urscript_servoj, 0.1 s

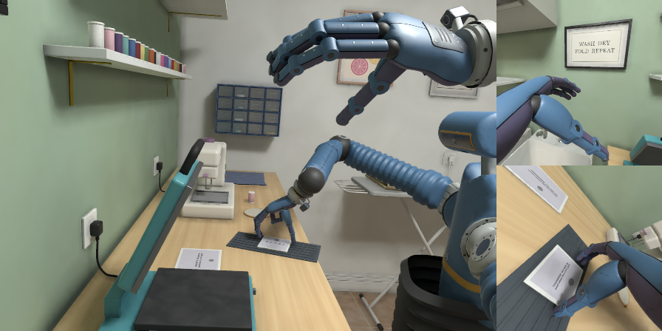R joints 114 31 -98 122 -116 87 -91, 636 -4 27, 1 -10 -100, 100 4 0, 102, tips 14 -17 142, 24 100 142, 6 100 142, -9 36 57. L joints 36 78 49 113 63 -92 64, 437 722 511, 82 -18 -54, -45 -78 -43, 116, tips 15 27 139, 23 -111 142, 6 -111 142, -11 -111 137. Torso joints 223. Camera 368 1157 508, 31 -93 -20, -94 -33 6
servoj([1.9983, 0.5382, -1.7034, 2.1297, -2.0300, 1.5251, -1.5950]) # right
rq_move(30) # right
set_thumb([0.014, -0.017, 0.142]) # right
set_index([0.024, 0.100, 0.142]) # right
set_middle([0.006, 0.100, 0.142]) # right
set_ring([-0.009, 0.036, 0.057]) # right
servoj([0.6305, 1.3619, 0.8471, 1.9639, 1.0982, -1.6122, 1.1187]) # left
rq_move(0) # left
set_thumb([0.015, 0.027, 0.139]) # left
set_index([0.023, -0.111, 0.142]) # left
set_middle([0.006, -0.111, 0.142]) # left
set_ring([-0.011, -0.111, 0.137]) # left
set_torso([0.223])

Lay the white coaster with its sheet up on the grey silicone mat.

servoj([2.0271, 0.5559, -1.6721, 2.1530, -2.0190, 1.5332, -1.5863]) # right
rq_move(0) # right
set_thumb([0.015, -0.026, 0.139]) # right
set_index([0.024, 0.110, 0.142]) # right
set_middle([0.006, 0.110, 0.142]) # right
set_ring([-0.009, 0.032, 0.066]) # right
servoj([0.6310, 1.3616, 0.8482, 1.9645, 1.0984, -1.6134, 1.1183]) # left
